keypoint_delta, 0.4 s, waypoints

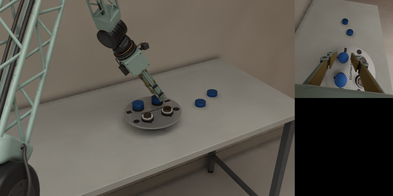R 10 672 1180, 45 87 22, 44 0 -90, 63. Base. Camera 787, -2 51 86, 100 4 0

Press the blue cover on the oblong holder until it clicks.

R504495503518499463483499535 B500500500
